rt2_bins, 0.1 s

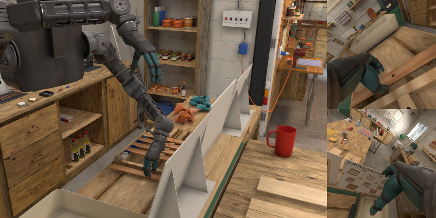R 592 9 590, 0 0 -100, 100 0 0, 96, tips 15 -12 123, 21 106 124, 4 106 125, -13 107 122. L 425 221 63, 1 -2 -100, -30 95 -2, 43, tips 15 -18 125, 24 -76 125, 6 -76 125, -10 -40 66. Base. Camera 1317 -745 866, -61 71 -35, 76 65 2

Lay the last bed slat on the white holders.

0 128 128 128 128 128 128 0 128 128 128 128 128 128 128 128 128 128 128 128 128 128 126 128 128 128 142 128 128 128 128 128 128 128 128 128 128 128 128 128 128 128
